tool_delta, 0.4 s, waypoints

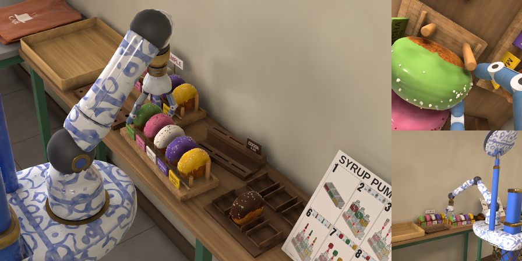R -85 1090 1503, 0 100 0, 84 0 55, 92, tips 0 -98 139, 27 17 146, -27 17 146. Base. Camera 1170, 2 61 79, 100 -3 0

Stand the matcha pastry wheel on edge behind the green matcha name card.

R500500488500501500502t500499499i501501500m499500500 B500500500
